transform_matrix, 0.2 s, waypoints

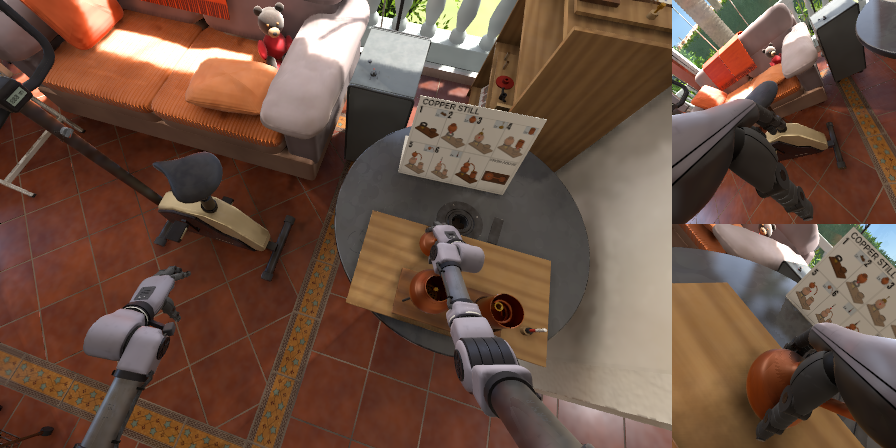R 498 -358 813, -1 0 -100, 100 -1 -1, 91, tips 15 -9 124, 25 98 127, 5 96 125, -15 94 121, -38 93 108. L 340 411 985, 0 0 -100, -100 0 0, 96, tips 15 12 123, 26 -105 124, 5 -106 125, -16 -106 122, -40 -102 103. Base. Camera 216 -3 1777, 36 -2 -93, -5 -100 0
right matrix: 0.012 1.000 -0.007 0.498 1.000 -0.012 -0.002 -0.358 -0.002 -0.007 -1.000 0.813; gripper: 0.091; thumb: 0.015 -0.009 0.124; index: 0.025 0.098 0.127; middle: 0.005 0.096 0.125; ring: -0.015 0.094 0.121; little: -0.038 0.093 0.108
left matrix: 0.000 -1.000 -0.001 0.340 -1.000 0.000 0.000 0.411 0.000 0.001 -1.000 0.985; gripper: 0.096; thumb: 0.015 0.012 0.123; index: 0.026 -0.105 0.124; middle: 0.005 -0.106 0.125; ring: -0.016 -0.106 0.122; little: -0.040 -0.102 0.103
base: 0.000 0.000 0.000

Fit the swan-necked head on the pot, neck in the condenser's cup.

right matrix: 0.009 1.000 0.002 0.500 1.000 -0.009 -0.003 -0.358 -0.003 0.002 -1.000 0.813; gripper: 0.076; thumb: 0.017 0.034 0.126; index: 0.024 0.078 0.129; middle: 0.005 0.080 0.124
left matrix: 0.000 -1.000 0.000 0.340 -1.000 0.000 0.000 0.411 0.000 0.000 -1.000 0.985
